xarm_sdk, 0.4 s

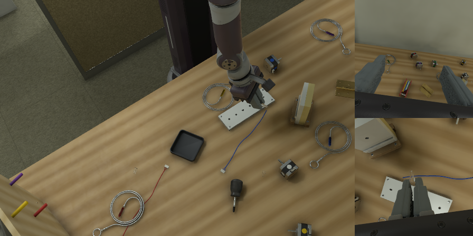R 455 -242 103, 33 18 -93, 34 -94 -6, 8. L 460 257 362, 89 -34 -29, -33 -94 8, 94. Camera 807 -696 1097, -43 22 -88, 65 74 -13
right.set_servo_cartesian([455.0, -241.7, 103.0, -176.2, -21.6, 18.3])
right.set_gripper_position(74)
left.set_servo_cartesian([460.2, 257.1, 362.4, 164.2, -72.4, -4.3])
left.set_gripper_position(850)

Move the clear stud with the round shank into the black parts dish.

right.set_servo_cartesian([413.7, -341.6, 111.1, -176.4, -18.5, 4.8])
right.set_gripper_position(0)
left.set_servo_cartesian([460.4, 256.9, 362.4, 164.3, -72.4, -4.4])
